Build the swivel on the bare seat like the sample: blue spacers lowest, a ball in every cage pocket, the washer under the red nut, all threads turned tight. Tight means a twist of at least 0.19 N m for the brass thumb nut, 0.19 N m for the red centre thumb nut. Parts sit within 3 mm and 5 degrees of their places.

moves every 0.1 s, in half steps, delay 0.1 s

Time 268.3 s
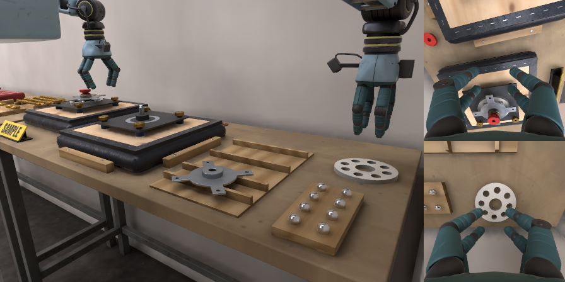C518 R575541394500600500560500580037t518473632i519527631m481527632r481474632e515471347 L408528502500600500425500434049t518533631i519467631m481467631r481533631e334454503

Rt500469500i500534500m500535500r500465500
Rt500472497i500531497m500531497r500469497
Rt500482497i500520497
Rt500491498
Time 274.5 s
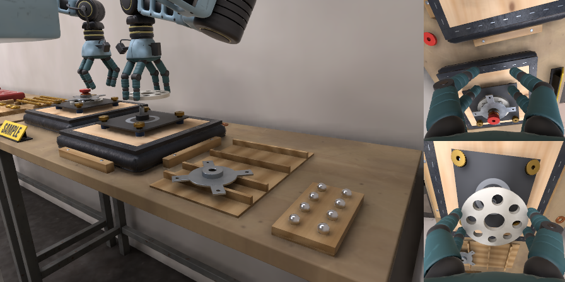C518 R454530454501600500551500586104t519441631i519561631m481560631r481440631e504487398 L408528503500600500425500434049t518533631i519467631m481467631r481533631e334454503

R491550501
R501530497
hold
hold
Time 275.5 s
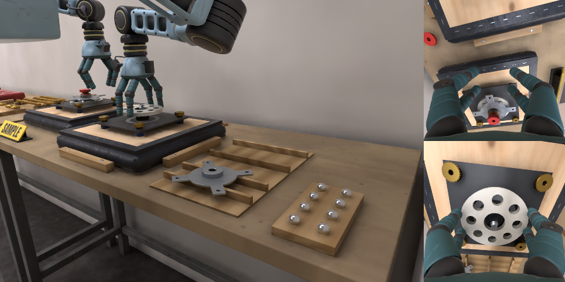C518 R450540456500600500551500586104t519441631i519561631m481560631r481440631e501491399 L408528502500600500425500434049t518533631i519467631m481467631r481533631e333454503

hold
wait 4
R501500497499500498500
R502500496499498496500
R502502496499498496500
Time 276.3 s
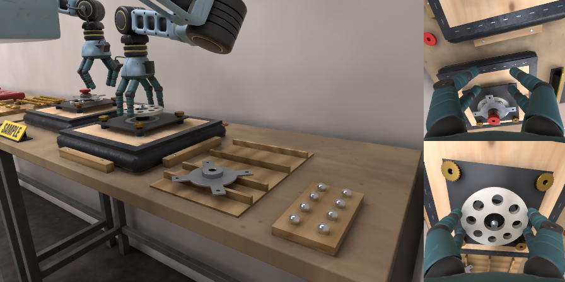C518 R450540456500600500551500586104t519441631i519561631m481560631r481440631e501491399 L408528502500600500425500434049t518533631i519467631m481467631r481533631e333454503

R501504497
R501508497
R499512498
R501512497t499517503i501474503m501479503r501522503
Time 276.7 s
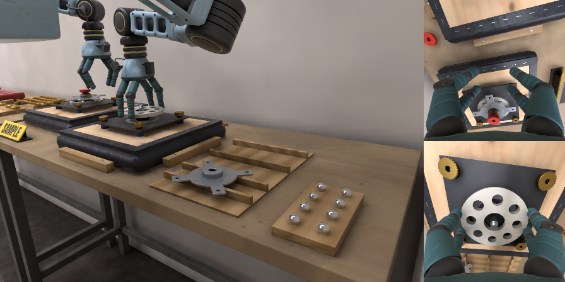C518 R450541456502600500550499587104t519441631i519561631m481560631r481440631e501491400 L408528502500600500425500434049t518533631i519467631m481467631r481533631e333454503

R501512497i501474503m501479503r501522503
R501512497i501473503m501480503r501522503
R501512497i501473503m501480503r501522503
R501512497i501473503m501479503r501522503
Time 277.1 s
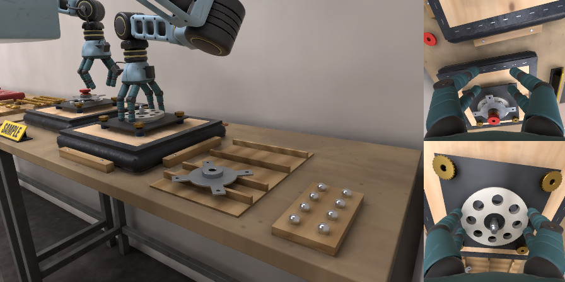C518 R450544456502600500550499587103t519441631i519561631m481560631r481440631e500492399 L408528502500600500425500434049t518533631i519467631m481467631r481533631e333454503

Ri501473503m501479503r501521503
R499504498i501473503m501479503r501521503
Ri501473503m501479503r501521503
Ri501473503m501479503r501521503
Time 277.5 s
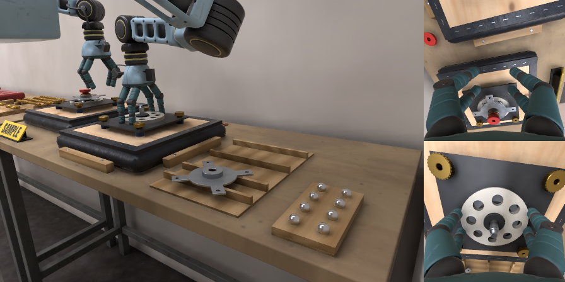C518 R450545456502600499550500587103t519441631i519561631m481560631r481440631e500493399 L408528502500600500425500434049t518533631i519467631m481467631r481533631e334454503

Ri501473503m501479503r501521503
Ri501473503m501479503r501521503
Ri501473503m501479503r501521503
R501498497500500500500i501473503m501480503r501521503
Ri501473503m501480503r501521503
Ri501473503m501480503r501521503
Ri501473503m501479503r501521503
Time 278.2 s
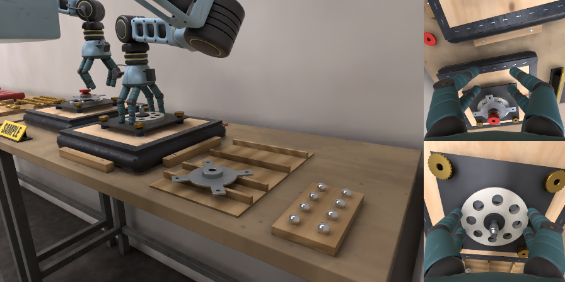C518 R450545456501600499550500587103t519441631i519561631m481560631r481440631e500493399 L408528503500600500425500434049t518533631i519467631m481467631r481533631e334454503

R499500498t499511502i501482503m501487502r501514502
R499502498t500503501i500496501m500497501r500503501
Rt500498500i500502500m500502500r500498500
R499502496t500496500i500503500m500503500r500496500
R499496496t500494500i500504500m500504500r500496500
R499482496t500494500m500504500r500496500
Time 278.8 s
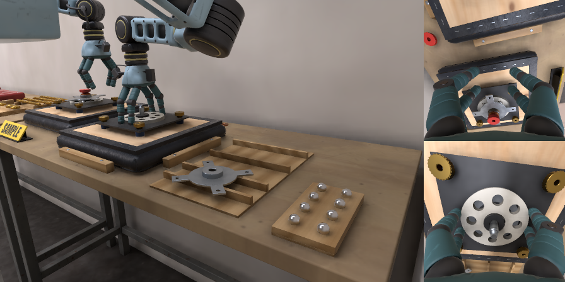C518 R450545456501600499550500587110t519438631i519564631m481563631r481437631e500493399 L408528502500600500425500434049t518533631i519467631m481467631r481533631e333454503

R501468497t500495500i500503500
R501464497503500501500t500499500i500501500r500499500
R501468497502500503500t500501500
hold
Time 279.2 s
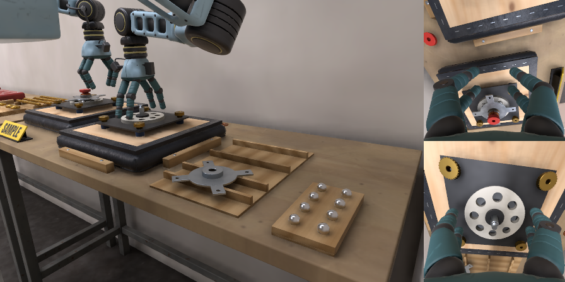C518 R450540456501600500550499587112t519433631i519567631m481566631r481434631e501492399 L408528503500600500425500434049t518533631i519467631m481467631r481533631e334454503

hold
hold
R509488492t500502500i500497500m500497500r500503500
R517478483t500512500i500487500m500488500r500512500
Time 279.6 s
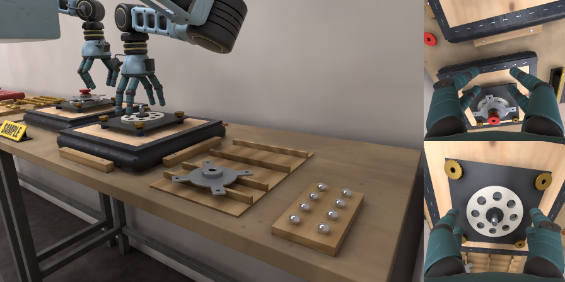C518 R450539456500600500550500587112t519434631i519566631m481566631r481434631e501491399 L408528502500600500425500434049t518533631i519467631m481467631r481533631e333454503

R537474462500498500500t500512500m500488500r500512500
R554482445499494498500t500511500i500488500m500488500r500512500
R575492429499490498500t500511500i500488500m500489500r500511500
R585500419498486497500t500511497i500488497m500489499r500511498
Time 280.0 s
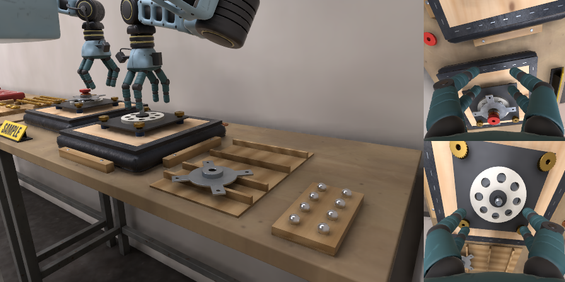C518 R458535449500600500548500588090t519447631i519553631m481554631r481447631e506489393 L408528503500600500425500434049t518533631i519467631m481467631r481533631e333454503

R591506413498482497500t500511493i500488492m500489494r500511493
R592512412497480495500t500514485i500486486m500488488r500513487
R592514412497478495500t500516484i500484484m500483483r500516483
R592514412497476495500t500513486i500487486m500486485r500514485
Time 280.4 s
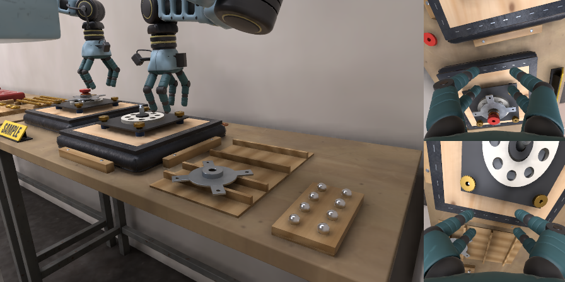C518 R474536434502600500538499593058t519463622i519538622m481540625r481461624e514484372 L408528502500600500425500434049t518533631i519467631m481467631r481533631e333454503

R591514413497476495500t500509491i500490490m500489488r500511489
R591514413497478495500t500508495i500492493m500492492r500509493
R591514413498478494500i500492496m500492495r500508496
R591514413498478494500t500503499i500498498m500498498r500502498
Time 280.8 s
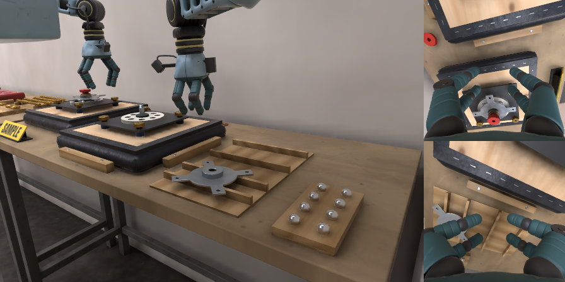C518 R491539418505600499523500597032t519476610i519525610m481526610r481475610e515475350 L408528502500600500425500434049t518533631i519467631m481467631r481533631e333454503

R589514414498478494500t500503499i500496499m500496499r500504499
R589512414499478496500t500502499i500498499m500498499r500502499
R591512413499476496500t500504498i500495497m500494497r500506497
R591512413498476494500t500501499i500498499m500498499r500502499
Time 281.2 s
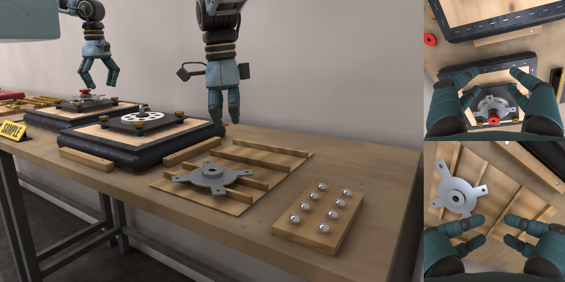C518 R508542402508600500509499600025t519480609i519521609m481522609r481479609e509463332 L408528502500600500425500434049t518533631i519467631m481467631r481533631e334454503

R591514413498478494500t500503499i500495498m500495498r500505498e463454450
R589514414498478494500t500499502i500501502m500500502r500499502e465466461
R591514413499478496500
R589514414499478496500t500498501
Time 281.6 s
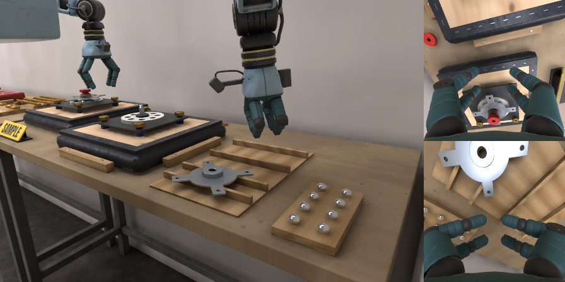C518 R527545385511599501493500600021t519481609i519518608m481519609r481482609e501452321 L408528502500600500425500434049t518533631i519467631m481467631r481533631e334454503

R590514416501478494500
R591518417501480494500
R589526424499484496500
R585532434499488496500
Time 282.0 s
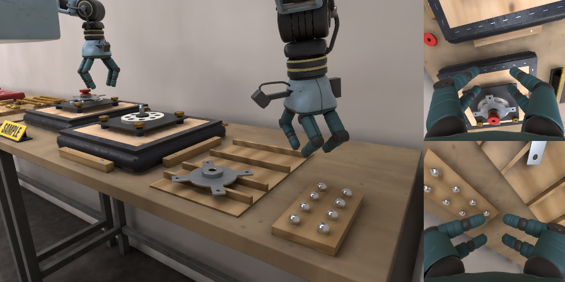C518 R542548371512599503482499598023t519480609i519520609m481519609r481481609e499449319 L408528502500600500425500434049t518533631i519467631m481467631r481533631e334454503

R571540455
R556542476
R536538492
R523530501
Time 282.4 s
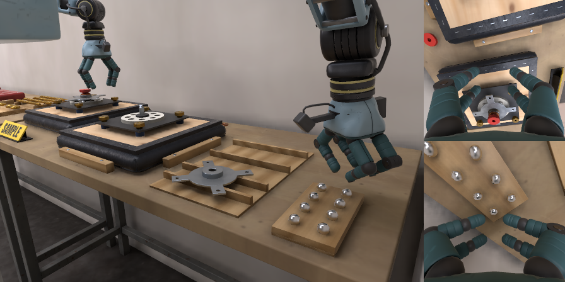C518 R555555363513599504478499597023t519480609i519520609m481519609r481481609e501453321 L408528502500600500425500434049t518533631i519467631m481467631r481533631e334454503

R509518503
hold
hold
hold
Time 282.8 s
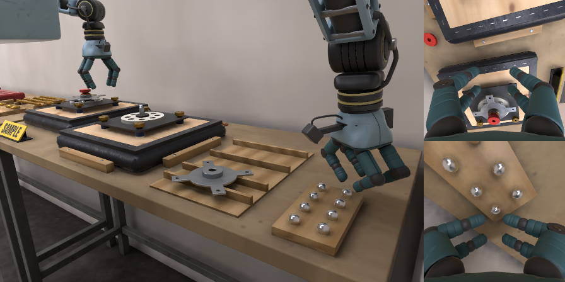C518 R558558364514599503478500597023t519480609i519520609m481519609r481481609e504456324 L408528502500600500425500434049t518533631i519467631m481467631r481533631e334454503

hold
hold
R497498502
R495498503
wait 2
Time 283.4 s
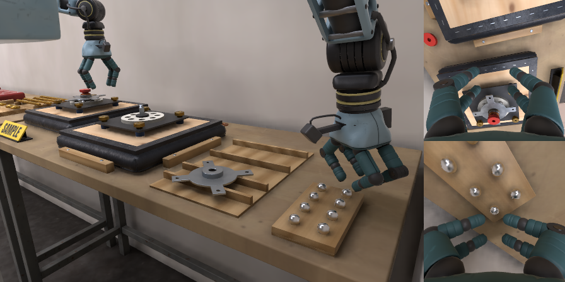C518 R557558364514599503478500597023t519480609i519520609m481519609r481481609e504456324 L408528502500600500425500434049t518533631i519467631m481467631r481533631e334454503

hold
R497498499
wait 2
R497512499500498500500
R497526499
R497530499
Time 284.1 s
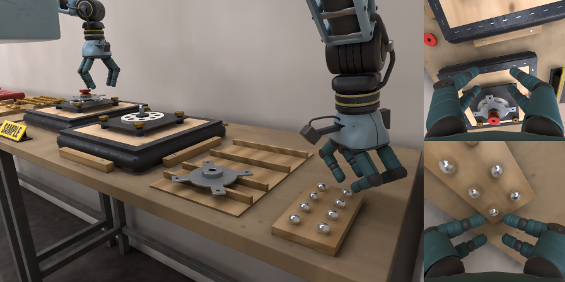C518 R557561364514599504477500597023t519480609i519520609m481519609r481481609e504457325 L408528502500600500425500434049t518533631i519467631m481467631r481533631e334454503

R499522498
hold
hold
hold
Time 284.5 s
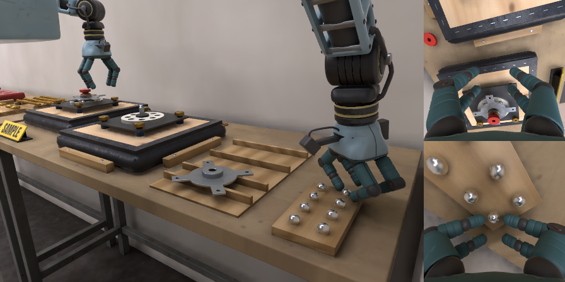C518 R557563364514599503477500597023t519480608i519519609m481519609r481481609e505458326 L408528502500600500425500434049t518533631i519467631m481467631r481533631e334454503

Rt500500501
hold
Rt500504501i500496501m500495500r500505500
Rt500505501
R497500499i500495501m500495500r500505500
Rt500505500i500495500m500495499r500505499
Rt500503500i500495500m500495500r500505500
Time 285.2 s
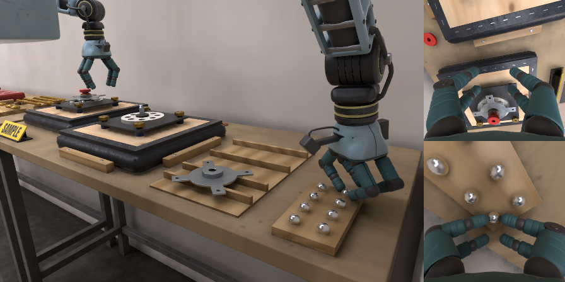C518 R557563364513599503477500597015t519485609i519516609m481515609r481485609e505458326 L408528502500600500425500434049t518533631i519467631m481467631r481533631e334454503

R499502498t500499500i500499500m500495500r500505500
Ri500501500m500495500r500505500
Rt500499500m500495500r500505500
Rm500495500r500505500
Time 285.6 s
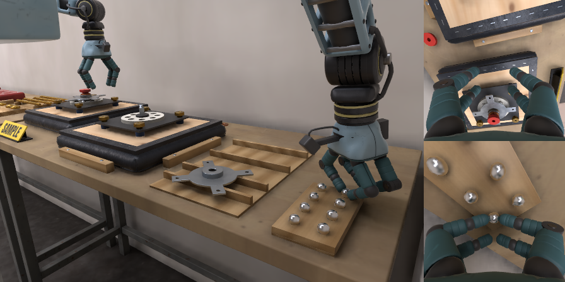C518 R557563364514599503477500597013t519485609i519515609m481509609r481491609e505458326 L408528502500600500425500434049t518533631i519467631m481467631r481533631e334454503

Ri500499500m500499499r500501499
Rt500502499i500496498m500498497r500502497
Rt500504498i500493496m500496495r500504495
R497500499t500504497i500493496m500494495r500506495
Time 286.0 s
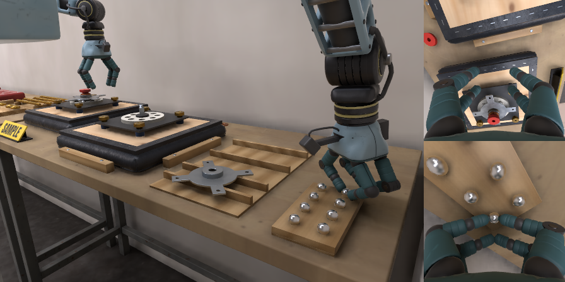C518 R557563364514599503477500597013t519485608i519514608m481507609r481493609e505458326 L408528502500600500425500434049t518533631i519467631m481467631r481533631e334454503

R497494499499500498500t500504498
R497484499i500494497m500495497r500505497
R494468502t500502500i500496499m500497499r500503499
R484456511t500501500i500498500m500499500r500501500
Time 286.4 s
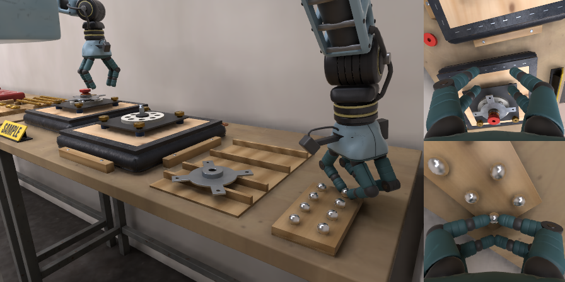C518 R557563364514599503477500597010t519487608i519513608m481506607r481494607e505458325 L408528502500600500425500434049t518533631i519467631m481467631r481533631e334454503

R459450536500502500500i500498499
R431450562t500502499
R409456583500504500500i500496497m500498498r500502498
R395464595500506500500t500503498m500497498r500503498
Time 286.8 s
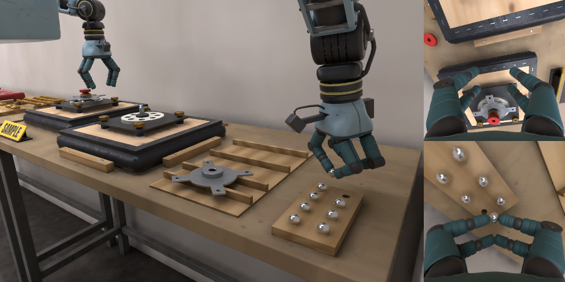C518 R551554370514599503478501597011t519486609i519513609m481506608r481494608e503453322 L408528502500600500425500434049t518533631i519467631m481467631r481533631e334454503

R390472601501506502500i500495497m500496497r500504497
R388476602501506502500t500504498i500494497
R388478602501506502500t500504497i500494496m500495496r500505496
R389478599501508502500
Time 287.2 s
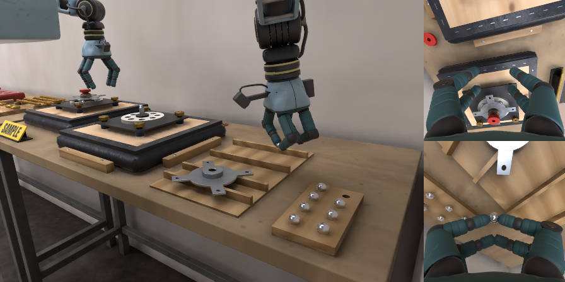C518 R532549388515599502481501598010t519486608i519513608m481506608r481494608e504455324 L408528502500600500425500434049t518533631i519467631m481467631r481533631e334454503

R387478600501508502500t500504498i500493496m500495497r500505497
R388478602500508500500e541566576
R388478602500506500500e540568596
R390478601500506500500
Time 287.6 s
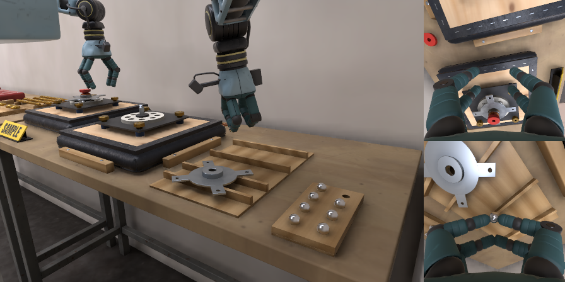C518 R511545406514599501486501599010t519487608i519512608m481506607r481494607e510465334 L408528502500600500425500434049t518533631i519467631m481467631r481533631e334454503

R389478599501506502500
R389480599501506502500
R389480599501506502500
R389480599501508502500
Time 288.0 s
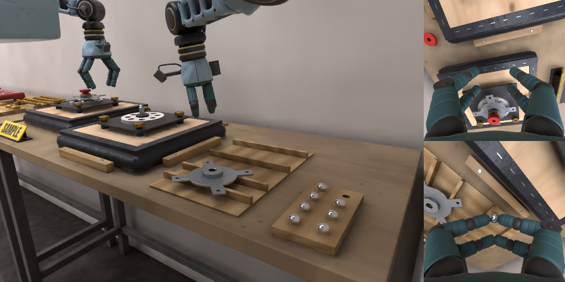C518 R491541425514599500490501599009t519487608i519512608m481506608r481494608e515478356 L408528502500600500425500434049t518533631i519467631m481467631r481533631e334454503

R389486599e468546651
R394496596502504499500e455538643
R411522576502502499500e454532610
R437544553
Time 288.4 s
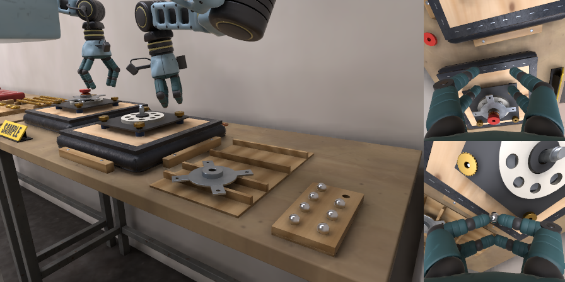C518 R471539443514599499494501600009t519487608i519512609m481506608r481494608e510487383 L408528502500600500425500434049t518533631i519467631m481467631r481533631e334454503

R467552526
R488546508
R499530498
hold
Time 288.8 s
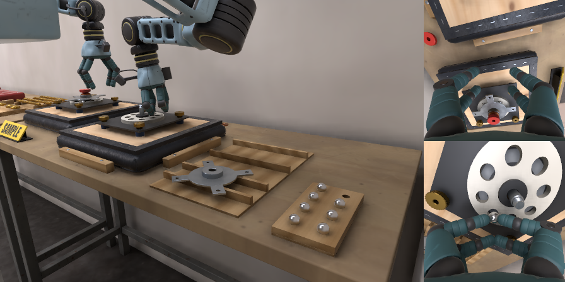C518 R463547451515599499495501600009t519487608i519512609m481506608r481494608e504492393 L408528503500600500425500434049t518533631i519467631m481467631r481533631e333454503

Ri500495497
Ri500494496
hold
Rt500503499i500495498m500496498r500504498
R501504497t500501499i500498499m500499499r500501499
R499502496t500499500i500501500m500501500r500499500
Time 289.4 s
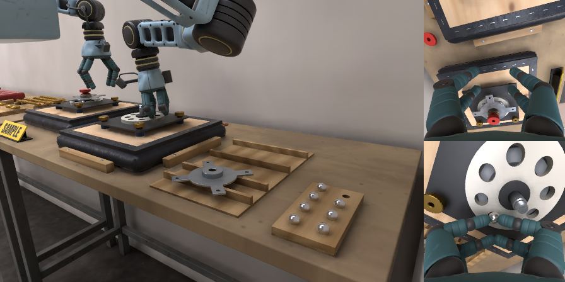C518 R463548451514599500495501600009t519487608i519512608m481506608r481494608e504492392 L408528502500600500425500434049t518533631i519467631m481467631r481533631e334454503

Rt500497500i500503500m500503500r500497500
Rt500495500i500505500m500505499r500495499
Rt500491501i500509501m500512500r500489500
R501498497t500491502i500510502m500511501r500489501
R503482493t500492502i500509502
